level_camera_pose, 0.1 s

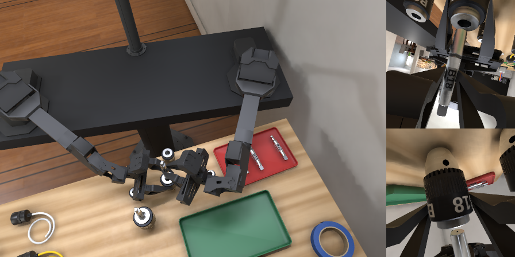R -104 797 267, 89 46 -3, 4 0 100, 49. L -103 706 266, -86 37 34, -37 0 -93, 16. Camera 865, -3 87 49, 100 4 0
R474699317589546497504500600049 L474676316414537534463500407016

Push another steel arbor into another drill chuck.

R474699317589546497504500600045 L474678316414536535463502407012
